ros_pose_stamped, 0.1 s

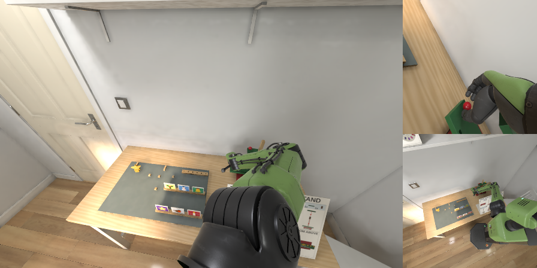R 203 -692 84, -18 -30 -94, 66 -74 11, 30, tips 15 24 124, 24 69 125, 6 69 126, -10 40 66. Base. Head -60 39. Camera 92 -75 822, 39 -68 -63, -87 -50 0
pose: {position: {x: 0.2028, y: -0.6915, z: 0.0844}, orientation: {x: 0.922, y: 0.342, z: -0.141, w: 0.111}}
gripper: {position: 0.0296}
thumb: {thumb_x: 0.0153, thumb_y: 0.0244, thumb_z: 0.1239}
index: {index_x: 0.0242, index_y: 0.0691, index_z: 0.1249}
middle: {middle_x: 0.0063, middle_y: 0.0688, middle_z: 0.1257}
ring: {ring_x: -0.0099, ring_y: 0.0403, ring_z: 0.0659}
base: {forward: 0.0000, left: 0.0000, turn_left: 0.000}
head: {pan: -1.053, tilt: 0.677}

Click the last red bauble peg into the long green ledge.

pose: {position: {x: 0.2034, y: -0.6908, z: 0.0841}, orientation: {x: 0.923, y: 0.342, z: -0.142, w: 0.110}}
gripper: {position: 0.0293}
thumb: {thumb_x: 0.0155, thumb_y: 0.0247, thumb_z: 0.1238}
index: {index_x: 0.0242, index_y: 0.0686, index_z: 0.1249}
middle: {middle_x: 0.0063, middle_y: 0.0687, middle_z: 0.1257}
ring: {ring_x: -0.0099, ring_y: 0.0403, ring_z: 0.0660}
head: {pan: -1.051, tilt: 0.677}
